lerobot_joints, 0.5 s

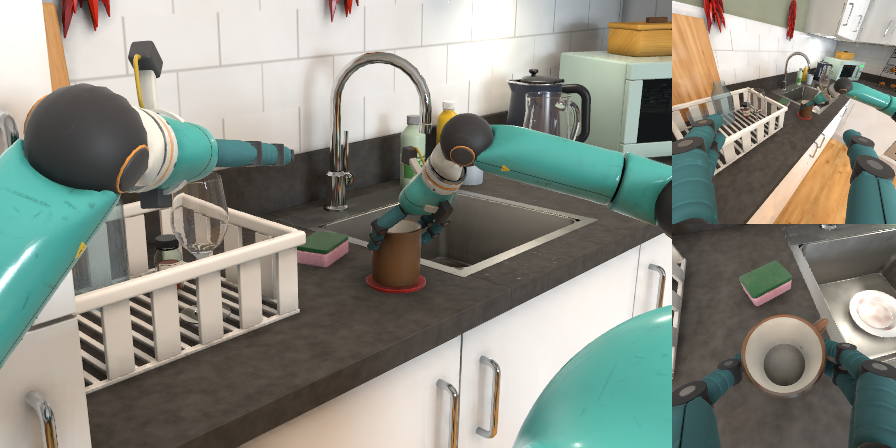R joints 87 83 -43 95 -116 76 -44, 666 -403 81, 63 -15 -76, -21 -98 2, 74, tips 0 -46 145, 12 46 147, -12 45 147. L joints 86 70 -3 127 -94 66 -59, 475 95 315, 60 -76 -26, -78 -63 6, 126, tips 0 75 145, 12 -74 147, -12 -74 147. Torso joints 384. Camera -115 504 471, 68 -67 -29, -70 -71 -1
{"right_j1.pos": 87.5, "right_j2.pos": 83.1, "right_j3.pos": -43.1, "right_j4.pos": 94.8, "right_j5.pos": -115.7, "right_j6.pos": 75.8, "right_j7.pos": -44.2, "right_grip.pos": 59, "right_thumb_x.pos": 0.0, "right_thumb_y.pos": -46.1, "right_thumb_z.pos": 145.2, "right_index_x.pos": 11.5, "right_index_y.pos": 46.0, "right_index_z.pos": 147.2, "right_middle_x.pos": -11.5, "right_middle_y.pos": 44.7, "right_middle_z.pos": 147.1, "left_j1.pos": 85.5, "left_j2.pos": 69.9, "left_j3.pos": -2.9, "left_j4.pos": 127.4, "left_j5.pos": -94.0, "left_j6.pos": 66.5, "left_j7.pos": -59.1, "left_grip.pos": 100, "left_thumb_x.pos": 0.0, "left_thumb_y.pos": 75.1, "left_thumb_z.pos": 145.4, "left_index_x.pos": 11.5, "left_index_y.pos": -74.1, "left_index_z.pos": 146.5, "left_middle_x.pos": -11.5, "left_middle_y.pos": -74.1, "left_middle_z.pos": 146.5, "t1.pos": 384.2}

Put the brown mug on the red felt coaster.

{"right_j1.pos": 88.9, "right_j2.pos": 84.6, "right_j3.pos": -42.1, "right_j4.pos": 96.9, "right_j5.pos": -114.1, "right_j6.pos": 78.5, "right_j7.pos": -43.9, "right_grip.pos": 85, "right_thumb_x.pos": 0.0, "right_thumb_y.pos": -61.6, "right_thumb_z.pos": 145.2, "right_index_x.pos": 11.5, "right_index_y.pos": 62.5, "right_index_z.pos": 147.0, "right_middle_x.pos": -11.5, "right_middle_y.pos": 63.0, "right_middle_z.pos": 146.1, "left_j1.pos": 85.6, "left_j2.pos": 69.9, "left_j3.pos": -2.9, "left_j4.pos": 127.4, "left_j5.pos": -94.0, "left_j6.pos": 66.5, "left_j7.pos": -59.0, "left_grip.pos": 100, "left_thumb_x.pos": 0.0, "left_thumb_y.pos": 75.2, "left_thumb_z.pos": 145.4, "left_index_x.pos": 11.5, "left_index_y.pos": -74.1, "left_index_z.pos": 146.5, "left_middle_x.pos": -11.5, "left_middle_y.pos": -74.1, "left_middle_z.pos": 146.5, "t1.pos": 384.2}
